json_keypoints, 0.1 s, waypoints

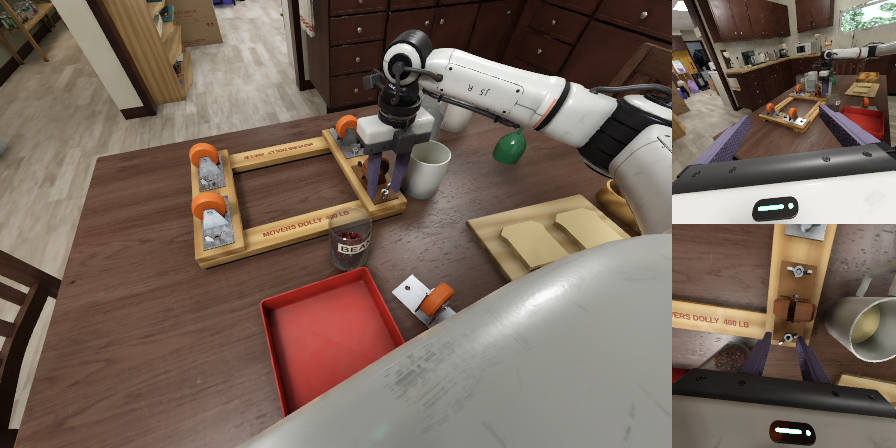R 480 -341 80, 0 0 -100, -16 -99 0, 46. L 435 345 308, 48 -86 -17, -87 -48 -1, 128. Base. Head -29 50. Camera 137 -37 500, 56 -30 -77, -48 -88 0
{"right": {"points": [479.9, -341.8, 200.2, 484.8, -308.6, 80.4, 474.3, -373.9, 80.1]}, "left": {"points": [377.2, 448.4, 328.9, 369.9, 309.2, 307.5, 499.4, 381.0, 308.5]}, "base": [0.0, 0.0, 0.000], "head": [-0.499, 0.881]}

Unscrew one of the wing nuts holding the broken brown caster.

{"right": {"points": [488.8, -342.2, 198.2, 495.0, -309.1, 78.4, 482.0, -374.0, 78.1]}, "left": {"points": [377.0, 448.3, 328.1, 369.7, 309.2, 306.6, 499.1, 380.9, 307.7]}, "base": [-0.5, 0.1, 0.000], "head": [-0.488, 0.875]}
